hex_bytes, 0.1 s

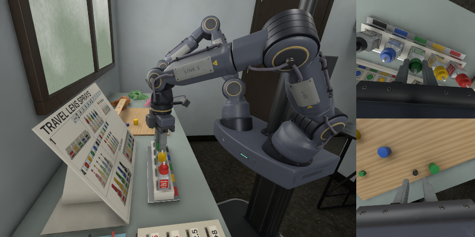R -77 323 995, 0 100 1, 18 -1 98, 27. L -41 311 525, 0 100 0, 43 0 -90, 26. Base. Camera 410, 2 37 93, 100 -6 0

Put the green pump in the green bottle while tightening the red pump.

800800800800800800C118008028047FE802807A0F800800800
